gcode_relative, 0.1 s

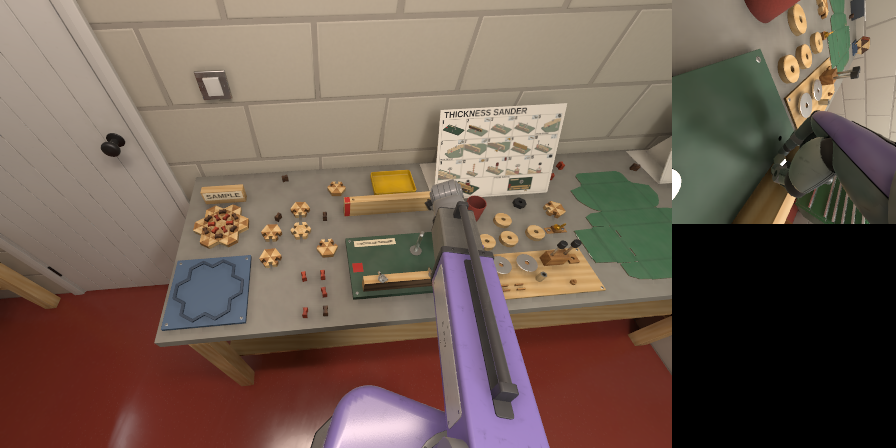R 563 17 47, -57 -1 -82, 40 -88 -27, 0, tips 15 35 121, 16 62 122, 6 34 82, -9 30 74, -17 31 65. Base. Camera 26 196 829, 57 20 -80, 33 -94 0

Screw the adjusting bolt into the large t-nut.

G91 G1 X-0.5 Y0.8 Z-0.4 A-7.6 B-4.7 C0.5 S0.0
M100 (middle) 0.0 -0.1 -1.1
M100 (ring) 0.0 -0.3 -1.0
M100 (little) 0.4 0.1 -2.0
